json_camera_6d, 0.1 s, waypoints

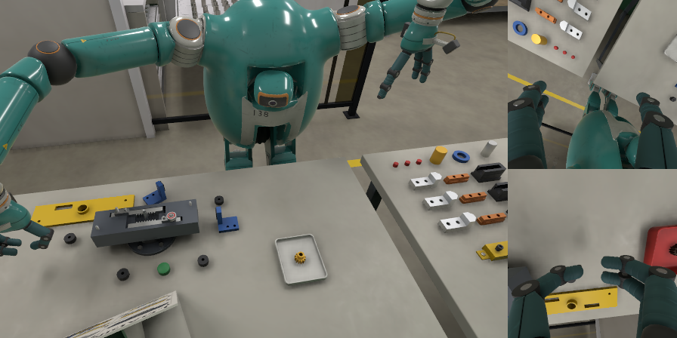R -492 173 694, -7 71 70, -99 5 -15, 22, tips 0 -20 129, 12 19 131, -12 19 131. L 362 -208 782, -2 72 70, -81 40 -43, 126, tips 0 75 145, 12 -74 147, -12 -74 147. Base. Camera 1548, 2 -71 -70
{"right": {"position": [-0.492, 0.173, 0.694], "rotation": [0.143, 0.698, -0.701, -0.987, 0.048, -0.154], "gripper": 0.022, "thumb": [0.000, -0.020, 0.129], "index": [0.012, 0.019, 0.131], "middle": [-0.012, 0.019, 0.131]}, "left": {"position": [0.362, -0.208, 0.782], "rotation": [0.586, 0.571, -0.574, -0.810, 0.398, -0.432], "gripper": 0.126, "thumb": [0.000, 0.075, 0.145], "index": [0.012, -0.074, 0.147], "middle": [-0.012, -0.074, 0.147]}, "base": [0.000, 0.000, 0.000]}

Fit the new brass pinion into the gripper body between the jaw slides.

{"right": {"position": [-0.408, 0.170, 0.695], "rotation": [0.056, 0.706, -0.706, -0.996, -0.013, -0.092], "gripper": 0.023, "thumb": [0.000, -0.021, 0.129], "index": [0.012, 0.019, 0.130], "middle": [-0.012, 0.019, 0.131]}, "left": {"position": [0.362, -0.208, 0.782], "rotation": [0.586, 0.571, -0.574, -0.810, 0.397, -0.432], "gripper": 0.126, "thumb": [0.000, 0.075, 0.145], "index": [0.012, -0.074, 0.147], "middle": [-0.012, -0.074, 0.147]}, "base": [0.000, 0.000, 0.000]}
